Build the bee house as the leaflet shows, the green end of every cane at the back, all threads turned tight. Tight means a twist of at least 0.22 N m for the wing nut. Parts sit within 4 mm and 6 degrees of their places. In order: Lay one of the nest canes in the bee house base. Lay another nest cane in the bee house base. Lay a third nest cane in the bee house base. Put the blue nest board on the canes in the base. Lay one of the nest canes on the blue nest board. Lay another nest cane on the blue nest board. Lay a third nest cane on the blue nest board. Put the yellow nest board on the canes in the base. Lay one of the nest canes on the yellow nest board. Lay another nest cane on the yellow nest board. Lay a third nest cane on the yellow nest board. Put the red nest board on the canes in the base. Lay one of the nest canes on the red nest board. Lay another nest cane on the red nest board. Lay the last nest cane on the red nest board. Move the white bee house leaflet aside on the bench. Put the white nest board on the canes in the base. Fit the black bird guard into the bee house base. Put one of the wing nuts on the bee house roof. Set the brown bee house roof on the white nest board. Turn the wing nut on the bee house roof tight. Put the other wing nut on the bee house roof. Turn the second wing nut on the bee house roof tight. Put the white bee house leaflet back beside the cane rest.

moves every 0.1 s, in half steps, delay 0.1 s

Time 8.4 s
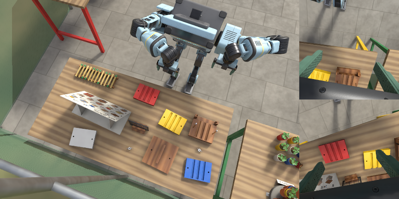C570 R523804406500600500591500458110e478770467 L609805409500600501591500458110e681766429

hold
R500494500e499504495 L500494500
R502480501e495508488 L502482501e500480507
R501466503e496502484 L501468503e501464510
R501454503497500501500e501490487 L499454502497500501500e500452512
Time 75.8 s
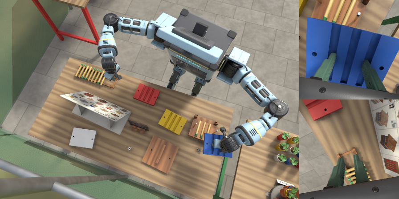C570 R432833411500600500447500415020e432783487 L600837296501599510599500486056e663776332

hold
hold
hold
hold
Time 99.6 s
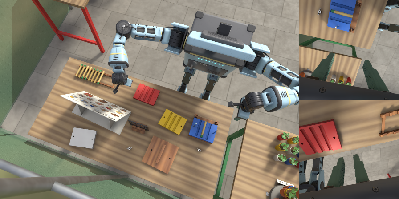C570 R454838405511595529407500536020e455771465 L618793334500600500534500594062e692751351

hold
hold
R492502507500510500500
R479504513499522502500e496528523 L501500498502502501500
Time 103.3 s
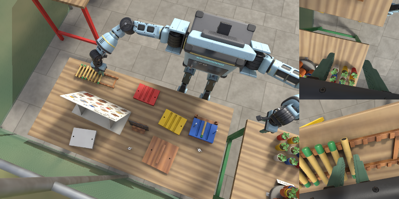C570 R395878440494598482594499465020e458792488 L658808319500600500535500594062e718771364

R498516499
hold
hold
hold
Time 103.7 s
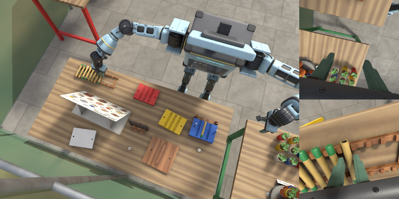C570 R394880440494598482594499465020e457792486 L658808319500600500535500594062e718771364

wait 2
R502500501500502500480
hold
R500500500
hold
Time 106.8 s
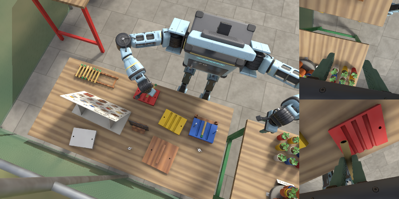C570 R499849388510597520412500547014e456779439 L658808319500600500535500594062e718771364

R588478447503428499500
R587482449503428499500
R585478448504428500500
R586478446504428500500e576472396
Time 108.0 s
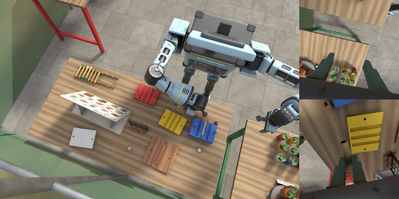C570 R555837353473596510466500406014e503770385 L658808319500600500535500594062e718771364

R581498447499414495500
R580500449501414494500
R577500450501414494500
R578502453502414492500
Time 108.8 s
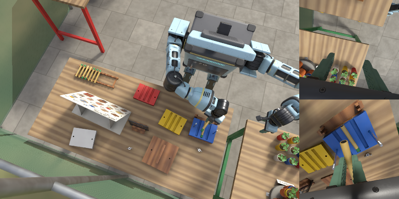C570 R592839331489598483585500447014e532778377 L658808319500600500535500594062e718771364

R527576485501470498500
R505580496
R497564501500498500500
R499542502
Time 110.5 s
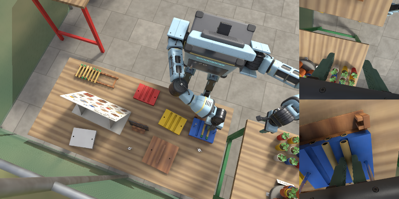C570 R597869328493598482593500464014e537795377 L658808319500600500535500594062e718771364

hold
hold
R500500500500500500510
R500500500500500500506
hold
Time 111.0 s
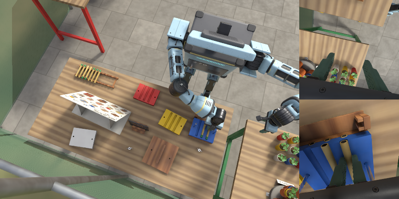C570 R597869328493598482593500464023e537795377 L658808319500600500535500594062e718771364

hold
R500492500
R500478500
R500462500
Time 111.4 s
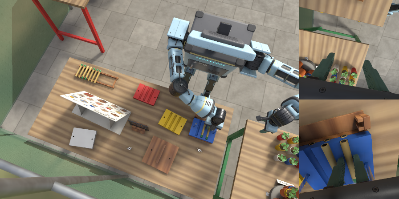C570 R597869328493598482593500464020e537795377 L658808319500600500535500594062e718771364

R500448500
R498436499
R500428500
R499420502500502500500
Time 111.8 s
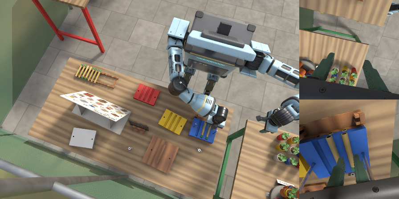C570 R597858328493598482593500464020e535788377 L658808319500600500535500594062e718771364

R496414502
R472430516500512500500 L497504505500502500500
R435464537498528499500 L493512512500504500500
R409490549497538498500 L489516515500506500500
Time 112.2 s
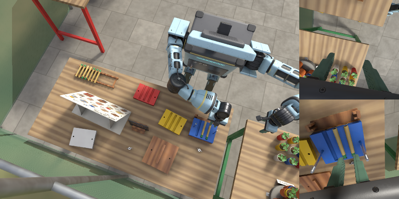C570 R595841330493598482592500460020e531779377 L658808319500600500536500593062e718771364

R400500553498540496500 L488516514499508497500
R401504556499540497500 L489516515499508497500
R404506555498542499500 L491516516500506500500
R402508554497542501500 L491516516500506500500
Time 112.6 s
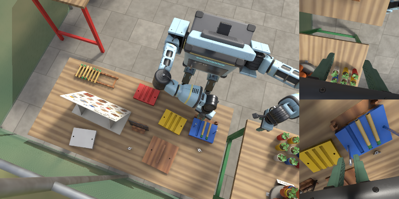C570 R574839341490598482576496435020e509775382 L655812322501600500541500591062e718772364

R402510554498542499500 L491516516500508500500
R402512554498542499500 L489518515500506500500
R400512553497540501500 L489518515499506497500
R401512552496540502500 L492518514
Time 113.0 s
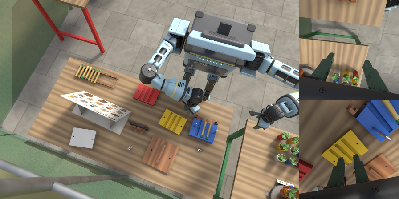C570 R552841353485598484552494415020e490775392 L653816326501600500545500589062e719774364

R400512549498542503500 L493518512500504500500
R400514546497542505500 L494520510
R399516543497542505500e441504567 L494520510498502499500
R399518543497542505500e446504570 L494520510
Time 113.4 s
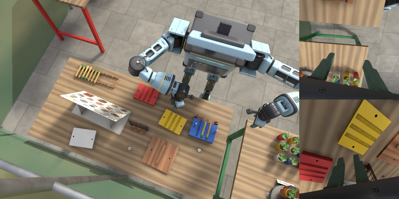C570 R527845365477597488519492402020e471777409 L651821329502600499548500588062e719775364

R397518542498544508500e453508570 L493520508
R395520539497544510500 L493522508501498498500
R397522535498542511500 L496524507
R397526535500542512500 L497526505499496497500
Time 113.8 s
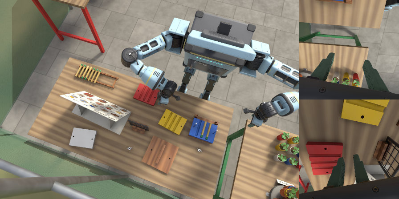C570 R507848373470595493490490401020e463778422 L650824331503600499548500588062e718775364

R396526533500544512500 L498524503498494499500
R394526532502544513500e480510551 L499526506498496499500
R396524533503544511500e485508547 L500528504500496500500
R398524534501542510500e487512548 L498528503500494500500
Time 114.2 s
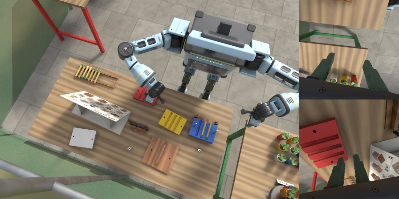C570 R483854380462592505459488410020e457782435 L650830332505600498545500589062e718777363

R398524536502542508500e488512546 L498528503500494500500
R399522539501542505500e490512545 L499528506500496500500
R402520543500542504500e492510546 L499528506500494500500
R403518544497542505500 L498528508
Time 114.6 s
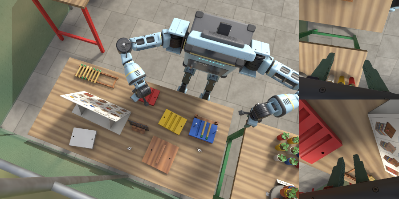C570 R458860389462590521429486431020e454785448 L649837333505600498541500591062e718779363

R406520547496542502500 L498530508500496500500
R406514547495542501500 L498528508
R406514552493542500500 L497530510502498501500
R407512553490540501500 L497532512502496501500
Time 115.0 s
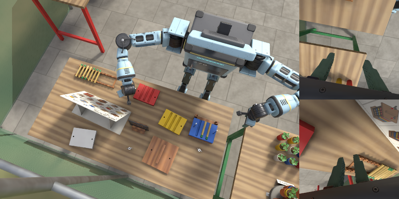C570 R436864400469590530411483458020e453788457 L649844335505600498538500592062e718781363

R409510554489540503500 L498530511
R411510555489540503500 L498530511501498503500
R410508557487540502500 L496530511
R410508557486540504500 L497532512501498503500
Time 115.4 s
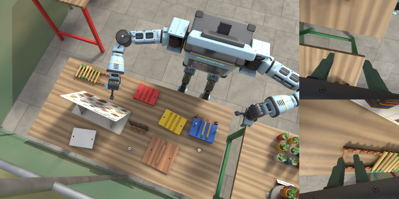C570 R416866412478592531403480489020e453789464 L648851337503600499537499593062e718783363

R410508557487540506500 L497532512501498503500e500504500
R414506554489538507500e499500497 L497530512501498503500e500502500
R420504551489534507500e499498490 L497526510501498503500
R433504540492528507500 L498522508
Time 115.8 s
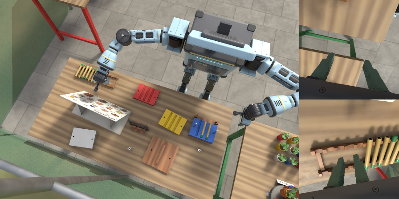C570 R399868423483594528404477517020e453790465 L648857340502600500536500593062e719784363

R454504529495520504500 L500516504501500503500
R475502516496512502500 L499510502
R490500506
hold
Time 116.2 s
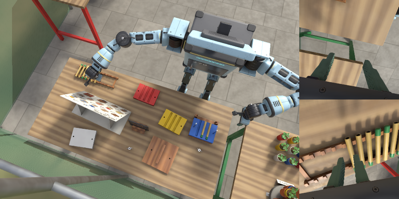C570 R387868430485595526409476535020e453791461 L647861341500600501535500594062e719785363

hold
L500500500
R500506504
R499516509
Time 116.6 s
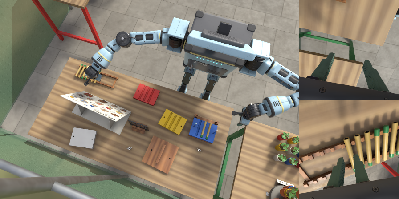C570 R387868430484595526409476534020e453791461 L647861341500600500535500594062e719785363

R497532517500498500500
R496546523500496500500
R494548522
R493538512
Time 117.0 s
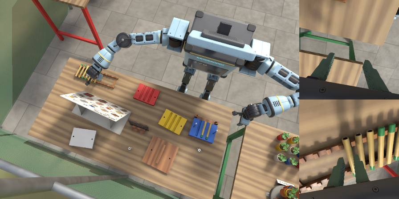C570 R386878434484595526409476533020e453794461 L647861341500600501535500594062e719785363

R495524504
R498510499
hold
hold
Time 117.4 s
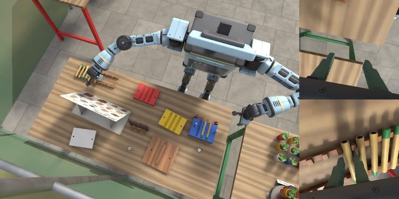C570 R386881435484595526409476533020e453796459 L647861341500600501535500594062e719785363

hold
R499500502500500500480
hold
R500500500
hold
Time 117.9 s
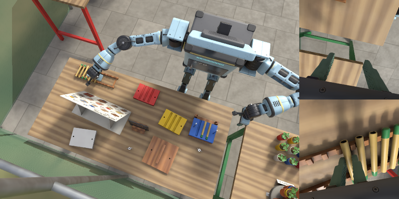C570 R386881435484595526409476533014e453796459 L647861341500600500535500594062e719785363

R501492498
R500478500
R512464491503494499500
R534456473506484497500
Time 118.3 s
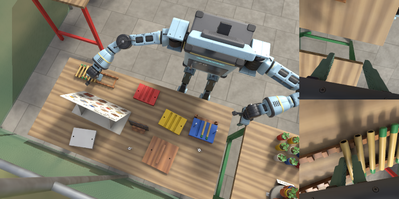C570 R386877435484595526409476532014e453795460 L647861341500600501535500594062e719785363

R554460455513474494500
R571470441518468492500
R579478435521464491500
R580480433520462493500 L500500500
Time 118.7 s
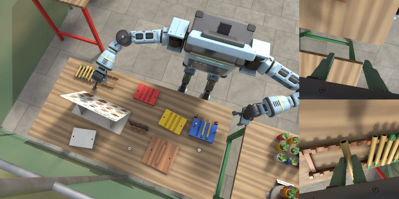C570 R399870424481593532403477509014e453791464 L647861341500600501535500594062e719785363

R582482434517460494500e499486474
R584482438514458496500
R585480440509456496500
R588480442503454495500
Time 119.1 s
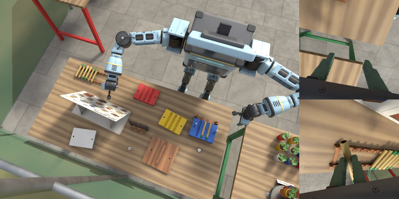C570 R417865410473589536405481476014e453788459 L647861341500600501535500594062e719785363

R591482446497454494500
R594480448492452491500
R597480452488448489500
R601480457486446485500e501490514
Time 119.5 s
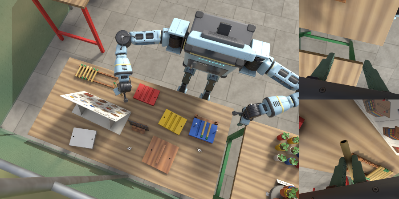C570 R438860398466592522419484443014e453787459 L647861341500600501535500594062e719785363

R605478459486446480500
R605476459487448479500
R604480460491450479500
R603478458496450484500
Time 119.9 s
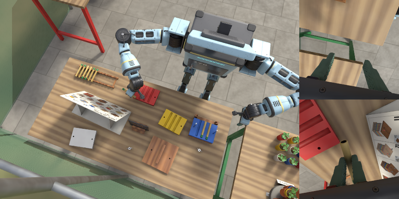C570 R464855388476597498450486414014e453785461 L647861341500600501535499594062e719784363

R603478458498450487500e502484453
R603478458501454491500e504478440
R599478456503456495500e509482424
R598478455504458500500e516478412
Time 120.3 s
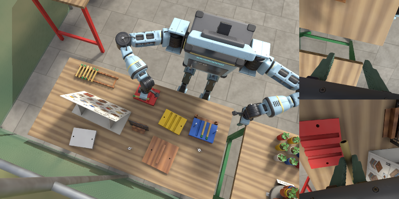C570 R484850380484598491479488403014e453782452 L647860341500600500535500594062e719785363

R596480454505460503500e522478406
R595476451501460505500e532474403
R594484453503460506500
R595480451501460505500
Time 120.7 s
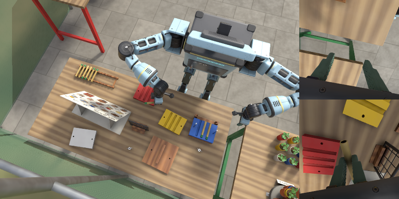C570 R508845368484598489515492402014e461776425 L647860341500600500535500594062e719785363

R596484454502460504500
R597486452502460504500e561482413
R599486453502460504500
R599486453501460503500
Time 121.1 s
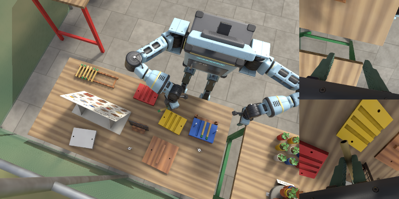C570 R527842359484598487541495409014e471774410 L647860341500600500535500594062e719785363

R599490453502458501500
R599490453502458501500
R599490453502458501500
R599492453502458501500e581496447
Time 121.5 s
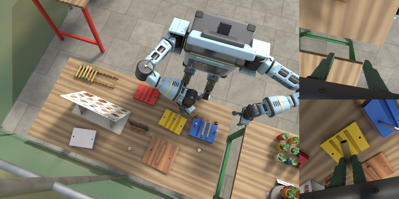C570 R549840349487598484568497427014e487772395 L647861341500600501535500594062e719785363

R600494454502458501500e585500452
R600496454502458501500e587506457
R591510458502462501500e583514464
R575534465502468501500
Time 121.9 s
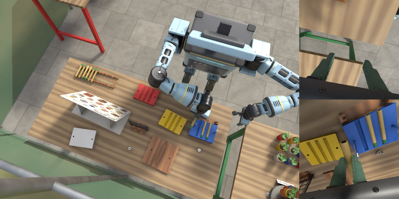C570 R572839338491598483588499452014e506773384 L647860341500600500535500594062e719785363

R549556475500478500500
R520578489
R501578498
R497556501
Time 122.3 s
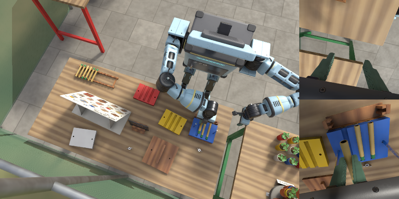C570 R581853334493598482593500464014e517781379 L647861341500600501535500594062e719785363

R500530500
R502512501500498500500
hold
R497500501
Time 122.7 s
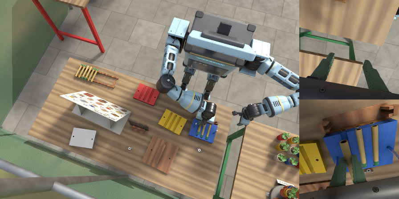C570 R581858334494598482593500464014e518785379 L647861341500600500535500594062e719785363

hold
R500506500
R500516500
R497528501500502500500
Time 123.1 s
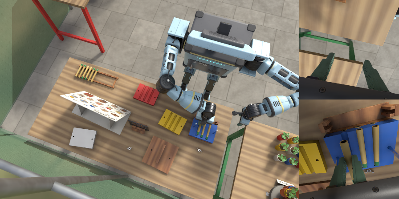C570 R580860334493598482593500464014e518786379 L647861341500600500535500594062e719785363

R497540501
R499542502
R500534500
R498520499
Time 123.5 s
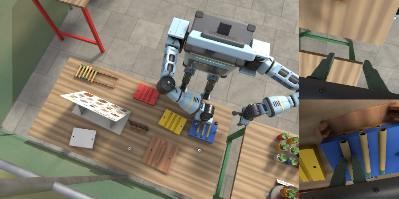C570 R580868335493598482593500464014e518790379 L647861341500600501535500594062e719785363

hold
R500502500
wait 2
R500502500500500500510
R500502500500500500506
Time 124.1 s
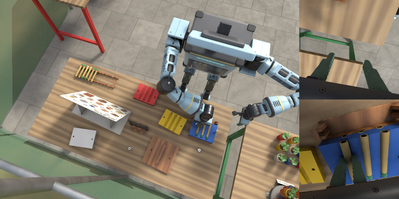C570 R580869334493598482593500464014e518792379 L647861341500600500535500594062e719785363

hold
hold
R500494500
R500480500
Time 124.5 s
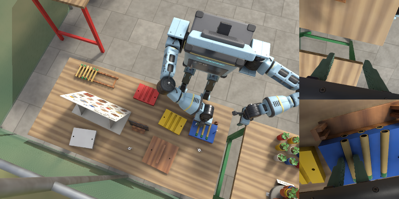C570 R580869334493598482593500464020e518792379 L647861341500600501535500594062e719785363

R500462500
R500446500
R500436500
R500430500
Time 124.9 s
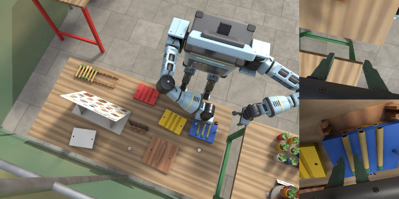C570 R580860334493598482593500464020e517785379 L647861341500600500535500594062e719785363

R500422500
R500414500
R489426498500520500500
R472452496503554499500
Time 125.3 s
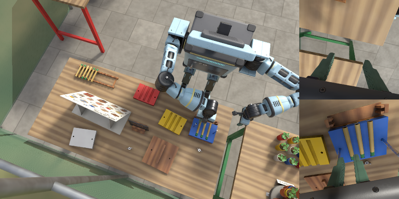C570 R580845335494598482593499464020e516778380 L647861341500600501535500594062e719785363

R461478496503576499500e498480503
R458494497501584498500
R460502498501586498500
R461508500502584497500
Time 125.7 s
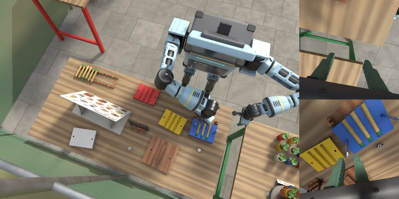C570 R572838334487598488563499423020e515773381 L647861341500600501535500594062e719785363

R463514504500584496500
R464518507500584496500
R466524511500584496500
R464530514499584495500
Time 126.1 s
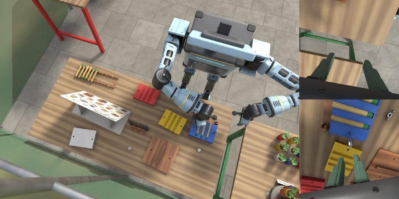C570 R563841335486599500496500400020e509776382 L647861341500600500535500594062e719785363

R464532514497584494500e463512513
R462534515497584494500e459510516
R461538517496584495500
R459542516496584495500
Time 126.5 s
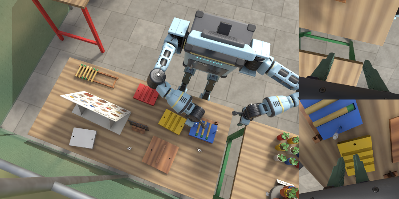C570 R555849338493600505436500423020e500780385 L647861341500600501535500594062e719785363

R458538513495584497500
R457540515497584498500
R458540513494584499500
R456538512493584500500
